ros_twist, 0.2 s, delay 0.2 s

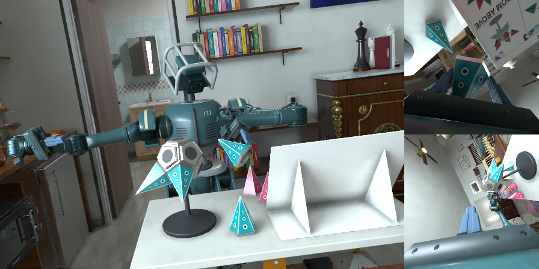R 467 -468 322, 40 91 11, -21 21 -95, 0. L 571 115 223, 93 4 -35, 26 61 75, 74. Base. Camera 1593 -59 512, -98 6 -21, 8 99 -12

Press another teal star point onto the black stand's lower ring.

right_twist: {linear: {x: 0.000, y: 0.000, z: 0.000}, angular: {x: 0.00, y: 0.00, z: 0.00}}
right_gripper: {position: 0.000}
left_twist: {linear: {x: 0.000, y: 0.000, z: 0.000}, angular: {x: 0.00, y: 0.00, z: 0.00}}
left_gripper: {position: 0.064}
cmd_vel: {linear: {x: 0.007, y: 0.017}, angular: {z: -0.06}}
